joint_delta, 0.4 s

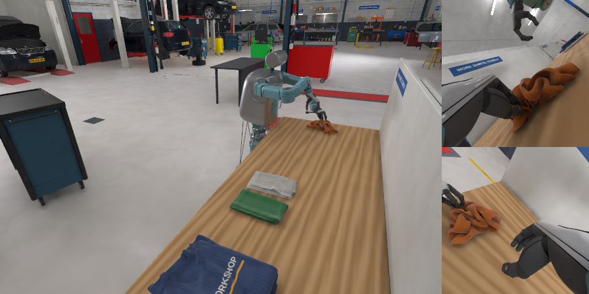R joints 103 40 -82 124 71 -94 82, 450 -123 1003, -17 0 -98, 98 0 -17, 39, tips 15 20 124, 21 74 126, 4 74 125. L joints 77 51 -111 95 65 28 4, 532 119 832, 40 -58 -71, -41 58 -70, 0, tips 15 -40 125, 20 -48 125, 3 -49 125. Torso joints 260. Base. Camera 707 -2044 1623, -43 78 -45, 88 47 -3

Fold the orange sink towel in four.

R500500500500500500500501t500500500i500501500m500500500 L501498504501504495498500t506458477i498526486m502511494 B500500500
